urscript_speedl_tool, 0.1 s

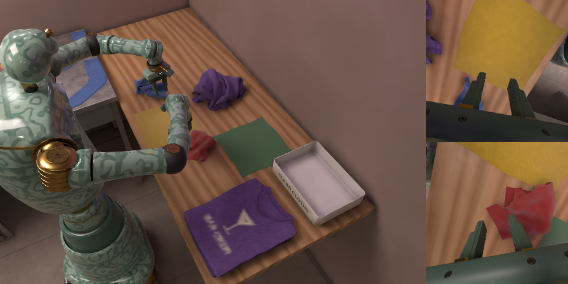R -163 1078 928, -1 100 6, 46 -4 89, 37. L -264 1006 1151, 2 100 -3, -80 0 -60, 37. Base. Camera 1984, -3 77 64, 100 3 0

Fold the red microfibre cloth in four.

speedl(in_tool([-0.047, -0.005, 0.064, 0.16, -0.09, -0.60]), a=5) # right
rq_move(170) # right
speedl(in_tool([0.069, -0.010, 0.047, 0.02, -0.10, -0.03]), a=5) # left
rq_move(169) # left
set_base([0.000, 0.000, 0.00])
